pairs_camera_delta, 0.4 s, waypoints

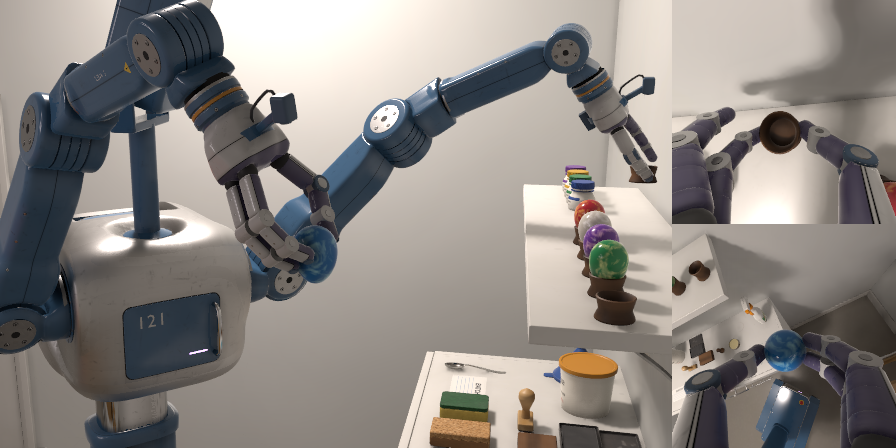R -25 18 742, 56 83 2, -54 38 -75, 37, tips 0 -27 145, 12 27 146, -12 28 146. L 505 -91 1236, 57 81 13, -33 37 -87, 47, tips 0 22 145, 12 -59 146, -12 -26 150. Camera 1582, -1 -97 -22

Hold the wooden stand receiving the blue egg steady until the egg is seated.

R: position x=+0 y=+0 z=+0 rotation rx=+0.0 ry=+0.0 rz=+0.0 grip=-15 thumb thumb_x=+0 thumb_y=+15 thumb_z=-5 index index_x=+0 index_y=-12 index_z=-3 middle middle_x=+0 middle_y=-13 middle_z=-3 | L: position x=-50 y=+3 z=-104 rotation rx=-0.2 ry=+25.3 rz=+6.1 grip=-15 thumb thumb_x=+0 thumb_y=-11 thumb_z=-4 index index_x=+0 index_y=+0 index_z=+0 middle middle_x=+0 middle_y=+17 middle_z=-5
